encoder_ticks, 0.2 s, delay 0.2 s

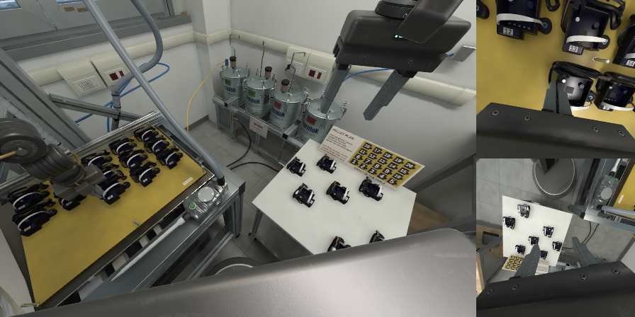R joints 161 36 -112 127 -73 58 -157, 331 -239 1306, 0 0 -100, 42 91 0, 62. L joints 106 58 -125 110 -67 -4 -3, 467 438 934, 6 5 -100, 61 -79 0, 2. Torso joints 777. Base. Head -10 51. Camera 126 -13 1467, 62 -10 -78, -17 -99 0
3881,2454,770,3492,1212,2708,263,62,3259,2709,625,3300,1283,2006,2015,2,777,0,0,2048,1940,2631

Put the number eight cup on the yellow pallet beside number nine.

3881,2450,769,3487,1210,2709,260,62,3203,2707,633,3277,1317,1975,1998,0,776,0,0,2048,1939,2631
